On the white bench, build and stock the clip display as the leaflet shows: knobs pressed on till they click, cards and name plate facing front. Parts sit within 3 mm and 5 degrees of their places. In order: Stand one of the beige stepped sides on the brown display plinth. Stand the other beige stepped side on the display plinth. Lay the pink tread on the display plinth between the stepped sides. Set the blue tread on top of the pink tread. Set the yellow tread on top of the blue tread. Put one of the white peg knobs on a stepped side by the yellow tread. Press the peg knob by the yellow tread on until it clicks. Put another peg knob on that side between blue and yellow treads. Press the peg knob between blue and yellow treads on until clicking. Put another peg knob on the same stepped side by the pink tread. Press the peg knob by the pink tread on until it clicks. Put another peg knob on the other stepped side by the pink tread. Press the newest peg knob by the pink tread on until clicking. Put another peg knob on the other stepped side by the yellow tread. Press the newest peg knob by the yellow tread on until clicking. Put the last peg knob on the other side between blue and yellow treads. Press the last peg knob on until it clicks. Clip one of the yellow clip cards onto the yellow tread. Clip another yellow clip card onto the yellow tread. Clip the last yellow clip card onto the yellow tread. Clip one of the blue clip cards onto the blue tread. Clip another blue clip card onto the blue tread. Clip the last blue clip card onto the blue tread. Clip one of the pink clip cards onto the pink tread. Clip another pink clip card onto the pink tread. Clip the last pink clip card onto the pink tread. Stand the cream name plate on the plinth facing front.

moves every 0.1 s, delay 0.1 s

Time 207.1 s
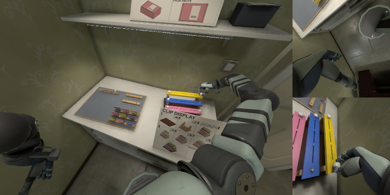C547 R608635387498600499441499581012t513525604i520549605m506551605r492536547e600566305 L421594250490555417527421445080t513510603i518411604m503410605r489410602e416510223 E474547

hold
hold
hold
R500498498t499508498i500496499r499501500
R501498499
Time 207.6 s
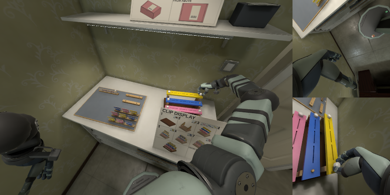C547 R608635387497600499442499581012t512525604i520549605m506551605r492536547e600566305 L421594250490555417527421445080t513510603i518411604m503410605r489410602e416510223 E474547

hold
R500499498
R499500498
R499501498
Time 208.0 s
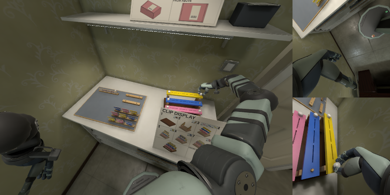C547 R609635387497600500442499581012t512525604i521549605m506551605r491537547e600566305 L421594250490555417527421445080t513510603i518411604m503410605r489410602e416510223 E474547

R499501498
R499501497
R499501497
R499501498
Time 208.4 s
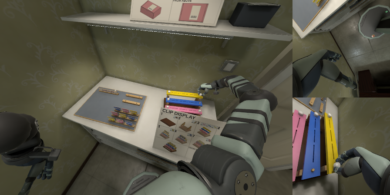C547 R609636387498600499441499581012t511525604i521549605m506551605r491537547e600566305 L421594250490555417527421445080t513510603i518411604m503410605r489410602e416510223 E474547

Rt501508498
R500500498
hold
hold
